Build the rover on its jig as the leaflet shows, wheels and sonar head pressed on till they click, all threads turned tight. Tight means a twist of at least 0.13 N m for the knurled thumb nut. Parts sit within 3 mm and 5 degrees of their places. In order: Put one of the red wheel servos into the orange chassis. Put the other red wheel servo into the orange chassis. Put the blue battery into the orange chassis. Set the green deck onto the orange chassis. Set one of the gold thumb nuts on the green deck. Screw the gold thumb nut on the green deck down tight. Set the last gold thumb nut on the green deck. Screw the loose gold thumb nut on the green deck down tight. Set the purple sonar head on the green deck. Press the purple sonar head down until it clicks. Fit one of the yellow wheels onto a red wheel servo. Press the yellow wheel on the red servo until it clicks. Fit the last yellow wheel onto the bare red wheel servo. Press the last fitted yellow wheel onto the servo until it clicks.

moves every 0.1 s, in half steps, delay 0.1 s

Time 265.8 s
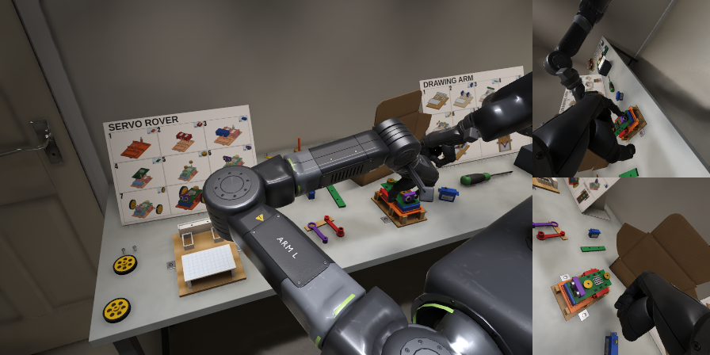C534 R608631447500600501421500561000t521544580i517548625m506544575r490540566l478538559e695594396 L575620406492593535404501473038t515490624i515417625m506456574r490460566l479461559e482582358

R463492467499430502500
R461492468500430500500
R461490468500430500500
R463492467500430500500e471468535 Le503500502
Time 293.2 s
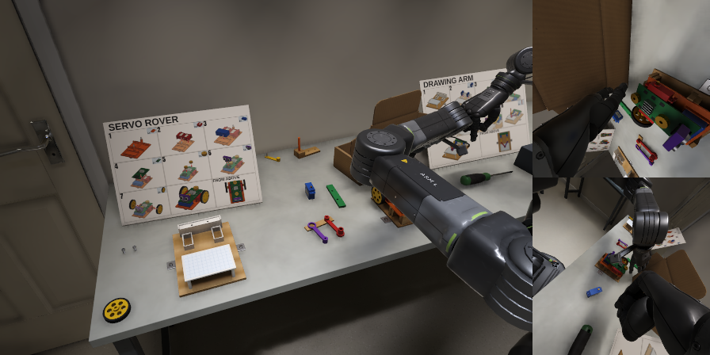C534 R645617465500600500404500473000t521544580i517549625m506544575r490540566l478538559e734581439 L578636448436565458524465409027t560398575i526360601m504352608r482363605l460383591e552589399

Lt494521513i491556527m499568515r503544516l503520512
Lt483534512i493579519m501596482r506586496l511561510
Lt472543502i498566505m503576454r506583459l517576481
Lt472537494i501539496m502534453r504548447l513554459
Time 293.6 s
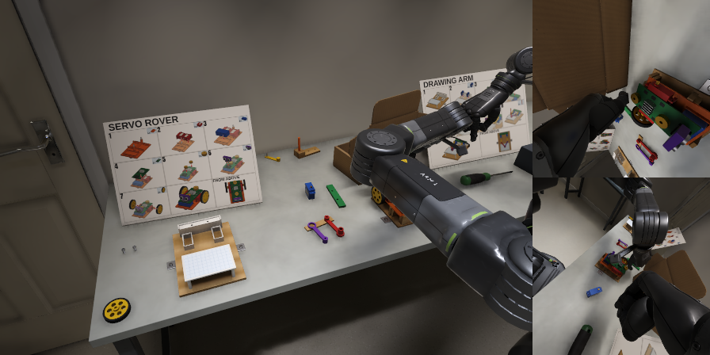C534 R645617465500600500404500473000t521544580i517549625m506544575r490540566l478538559e734581439 L578636448436565458524465409000t546423588i516428629m505440610r488433613l467425603e552589399

Lt480525494i501513497l509520466
Lt491510498i500503499l503502487
Lt496502497i500502500m500500499r500500497l501500495
L500492493500498497500t498502498l500499496
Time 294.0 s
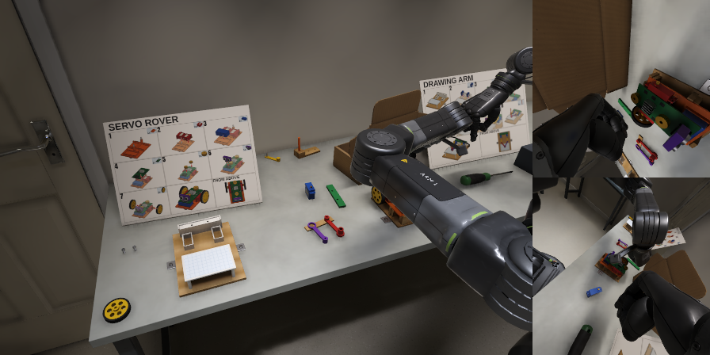C534 R645617465500600500404500473000t521544580i517549625m506544575r490540566l478538559e734581439 L578636448436565458524466409000t523454583i518451625m506457574r490460567l478462563e552589399

L499480484500492493500e497476498
L499458472502482487500l500500499e487448490
L499434459503470480500e477426480
L500416447502462471500e470414470
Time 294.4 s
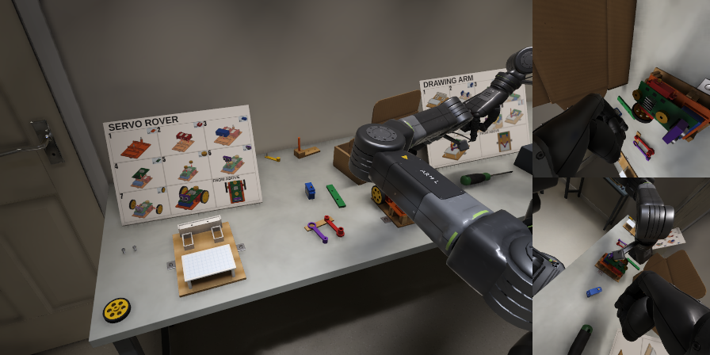C534 R645617465500600500404500473000t521544580i517549625m506544575r490540566l478538559e734581439 L579631445444569454530465411000t521456580i517452625m506457574r490460566l478461560e549580397

L497406440502454464500e463408459
L496414442505450461500e460412450
L491432453507448460500e459420444
L487454465510446460500e456432439
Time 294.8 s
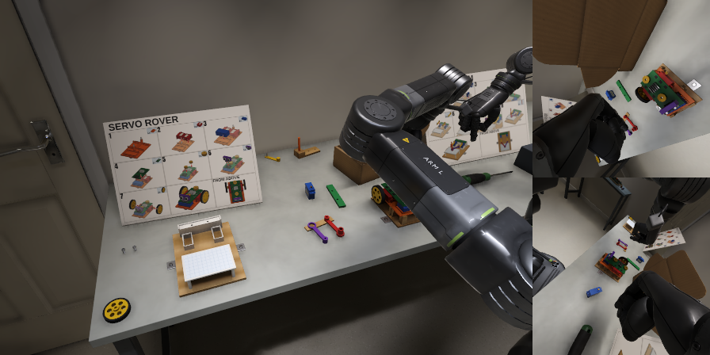C534 R645617465500600500404500473000t521544580i517549625m506544575r490540566l478538559e734581439 L580614433479580444546458422000t521456580i517452625m506457574r490460566l478461560e540563387

L481476478511444458500e451460443
L478490486515444461500e441490445
L477496490517444460500
L478498489521446463500
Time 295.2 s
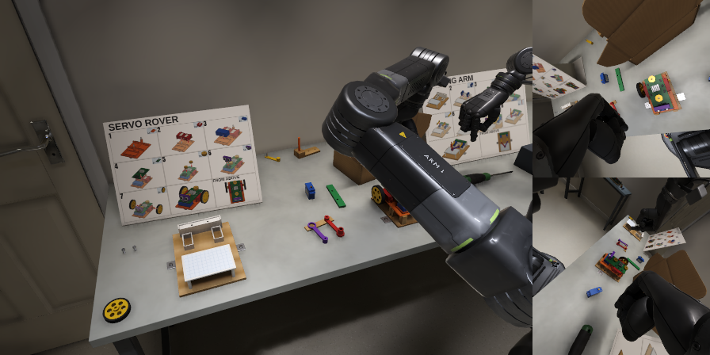C534 R645617465500600500404500473000t521544580i517549625m506544575r490540566l478538559e734581439 L578610430523585452561449439000t521456580i517452625m506457574r490460566l478461560e528559375

L480500487524446465500
L480510490525446466500e434540438
L480526497526448469500
L477550510525454474500
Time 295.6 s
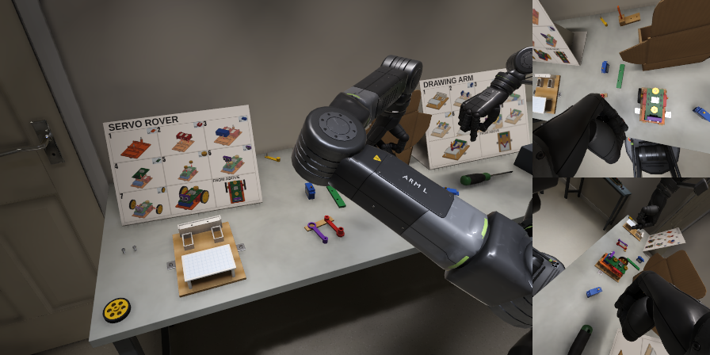C534 R645617465500600500404500473000t521544580i517549625m506544575r490540566l478538559e734581439 L575612429557580482568442455000t521456580i517452625m506457574r490460566l478461560e515567362

L476574525526456479500
L475596534524458481500
L474608538524460481500
L476604535522464484500e482564487
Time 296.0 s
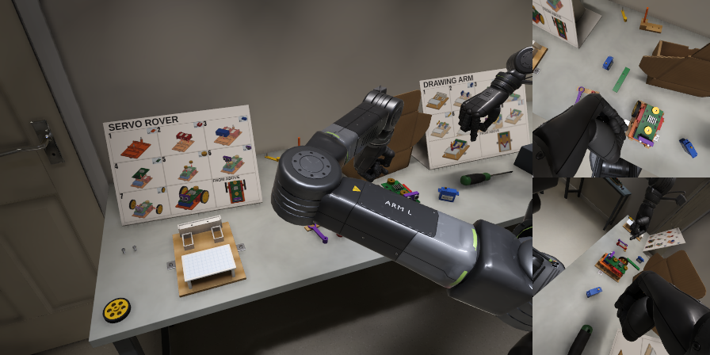C534 R645617465500600500404500473000t521544580i517549625m506544575r490540566l478538559e734581439 L571627436569571515571438465000t521456580i517452625m506457574r490460566l478461560e508580356

L480594530520468487500e489556492
L486574522516476492500e496546499
L490556513511486496500e497536500
L495532506507494498500
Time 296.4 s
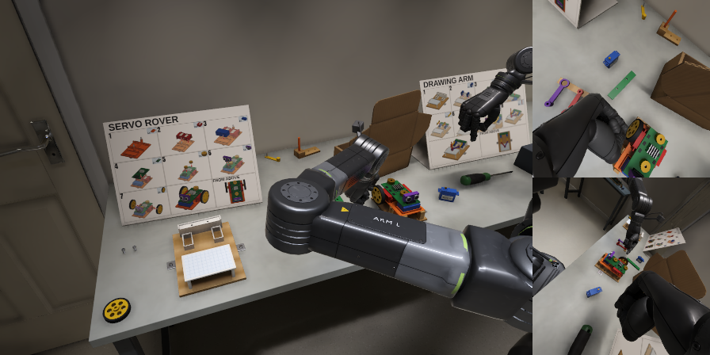C534 R645617465500600500404500473000t521544580i517549625m506544575r490540566l478538559e734581439 L567645443569562537572436472000t521456580i517452625m506457574r490460566l478461560e506589355

L496516502
L498506499500498500500
hold
hold
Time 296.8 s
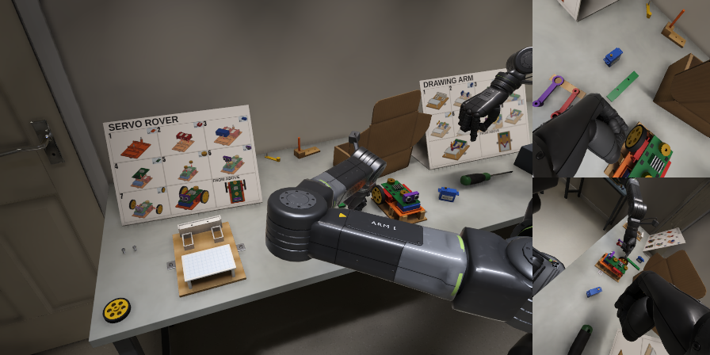C534 R645617465500600500404500473000t521544580i517549625m506544575r490540566l478538559e734581439 L567649444569561539572436472000t521456580i517452625m506457574r490460566l478461560e506591355

hold
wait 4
L507500500
L516504502
L525508504
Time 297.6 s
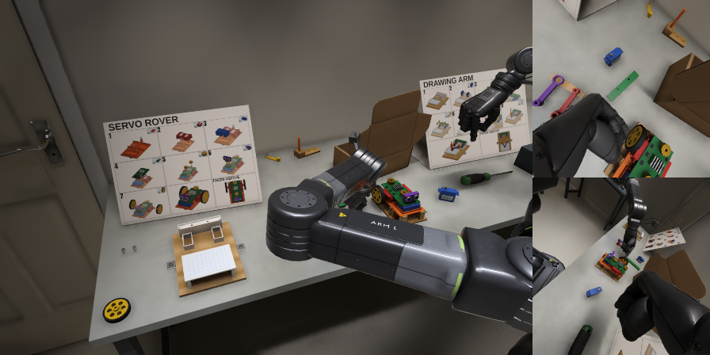C534 R645617465500600500404500473000t521544580i517549625m506544575r490540566l478538559e734581439 L568649444569561539572436472000t521456580i517452625m506457574r490460566l478461560e507591357

L529508505
L528506506
L524504505
L518504503i500501500
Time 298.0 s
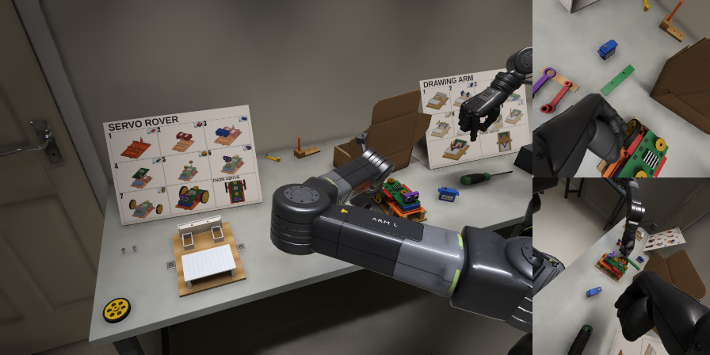C534 R645617465500600500404500473000t521544580i517549625m506544575r490540566l478538559e734581439 L573651446569561539572436473000t521456580i517452625m506457574r490460566l478461560e509593361

L523504502
L526504505501502498500
L531504506
L531506506
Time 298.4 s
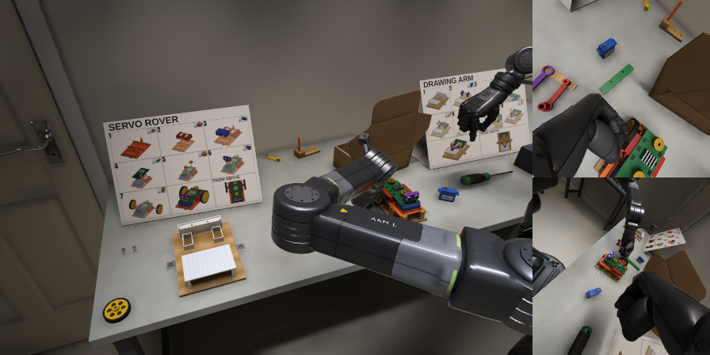C534 R644617465500600500404500472000t521544580i517549625m506544575r490540566l478538559e734581439 L573651446568561540572436473000t521456580i517453624m506457574r490460566l478461560e509593362

L531506506i500499500
hold
hold
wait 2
L528502503
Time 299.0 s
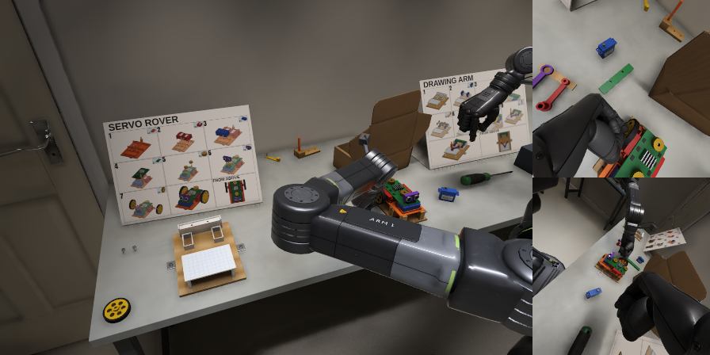C534 R644617465500600500404500473000t521544580i517549625m506544575r490540566l478538559e734581439 L573651447568561541572437473000t521456580i517453624m506457574r490460566l478461560e510593362

L522500501
L511498498
L499496494i499498501e498492493
L486490492
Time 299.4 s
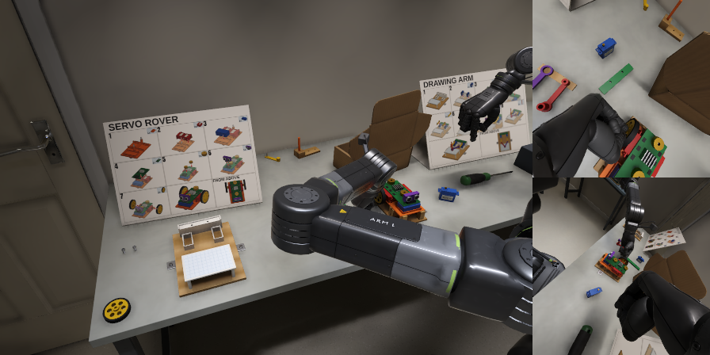C534 R645617465500600500404500473000t521544580i517549625m506544575r490540566l478538559e734581439 L573651446569560540572436472000t521456580i517453624m506457574r490460566l478461560e509593361

L472486487i499497501
L467486487i499498500
L471488488i500499500
L482492494i500501500
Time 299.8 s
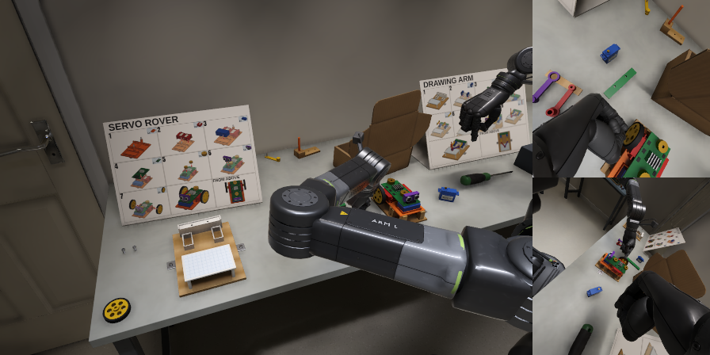C534 R645617465500600500404500473000t521544580i517549625m506544575r490540566l478538559e734581439 L568649444569560539572436472000t521456580i517451625m506457574r490460566l478461560e507591356

hold
hold
hold
hold
hold
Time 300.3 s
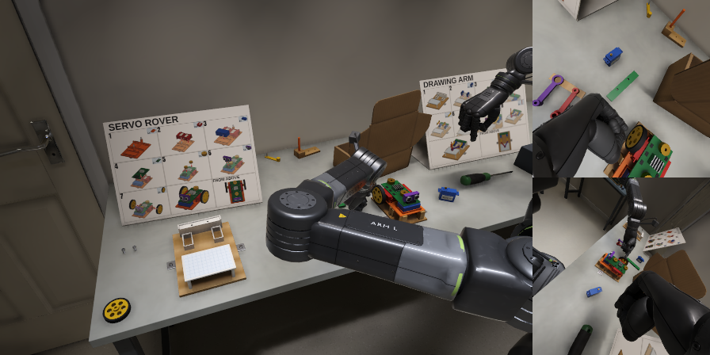C534 R645617465500600500404500473000t521544580i517549625m506544575r490540566l478538559e734581439 L567649444569560539572436472000t521456580i517452625m506457574r490460566l478461560e506591355

hold
L488490493
L471480488
L446464482
L425452476
L414444475e482472434
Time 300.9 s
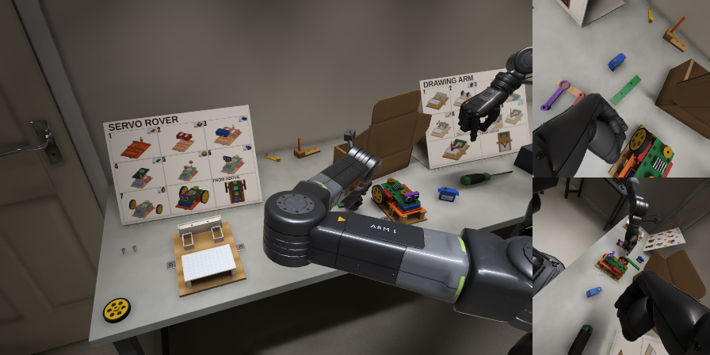C534 R645617465500600500404500473000t521544580i517549625m506544575r490540566l478538559e734581439 L560644442569560539572436472000t521456580i517452625m506457574r490460566l478461560e503589347

L418446476
L437460480
L458474486
L478484493
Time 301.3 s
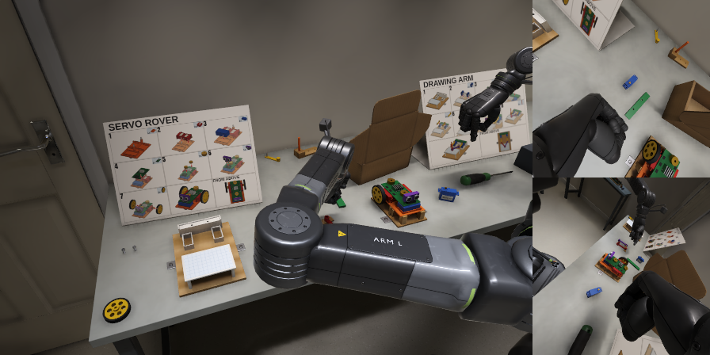C534 R645617465500600500404500473000t521544580i517549625m506544575r490540566l478538559e734581439 L545635437569560539571436472000t521456580i517452625m506457574r490460566l478461560e501586337

hold
hold
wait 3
L501500498
hold
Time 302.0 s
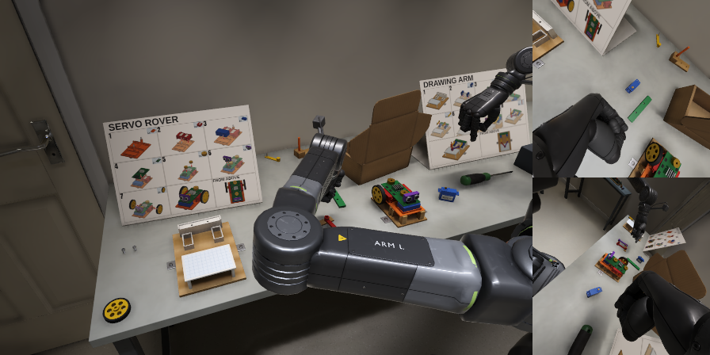C534 R645617465500600500404500473000t521544580i517549625m506544575r490540566l478538559e734581439 L543633437569560539572436472000t521456580i517452625m506457574r490460566l478461560e501586336

hold
L501498498
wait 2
B500501500
B502506500
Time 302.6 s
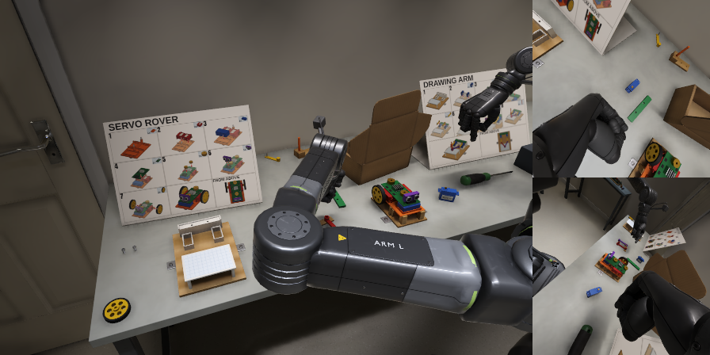C534 R645617465500600500404500473000t521544580i517549625m506544575r490540566l478538559e734581439 L543634437569560539572436472000t521456580i517452625m506457574r490460566l478461560e501586337

B504513500
B505519500
B507526500
B509532500
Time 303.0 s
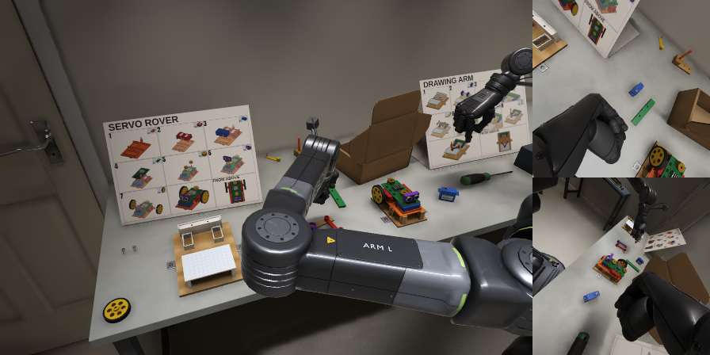C534 R637617463500600500404500473000t521544580i517549625m506544575r490540566l478538559e726580437 L536634435569560539572436472000t521456580i517452625m506457574r490460566l478461560e493586334

B510538500
B511543500
B513549500
B515553500
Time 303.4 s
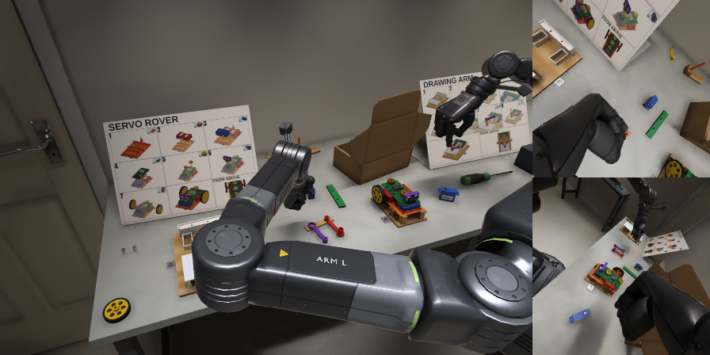C534 R619617458500600500404500473000t521544580i517549625m506544575r490540566l478538559e708581432 L518634430569560539572436472000t521456580i517452625m506457574r490460566l478461560e475586329

B516557501
B517561501
B517564500
B518567500
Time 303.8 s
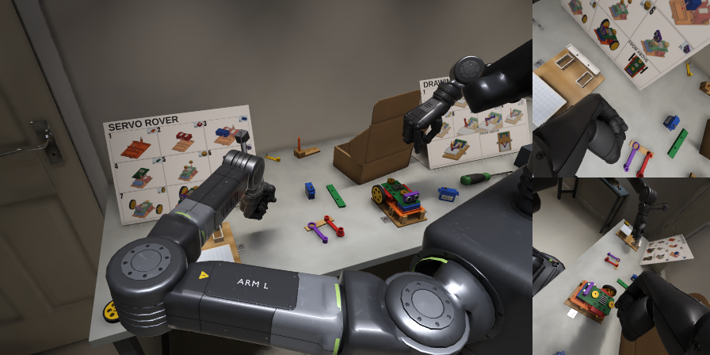C534 R593617450500600500404500472000t521544580i517549625m506544575r490540566l478538559e682581424 L491634422569560539572436472000t521456580i517452625m506457574r490460566l478461560e449586321

B518568500
B519569500
B520571500
B520571500
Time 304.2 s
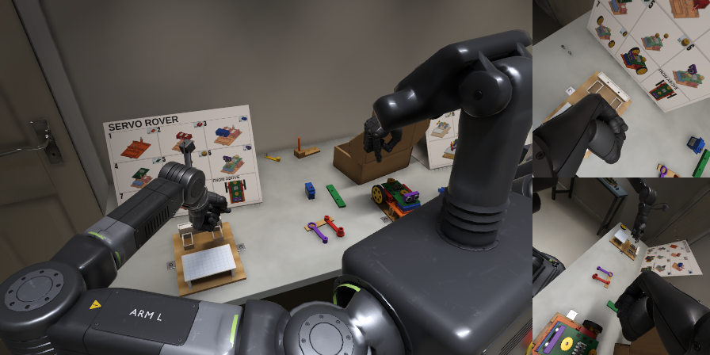C534 R563617441500600500404500472000t521544580i517549625m506544575r490540566l478538559e652581415 L461634413569560539572436472000t521456580i517452625m506457574r490460566l478461560e419586313

B519570500
B519569500
B518567501
B518566501
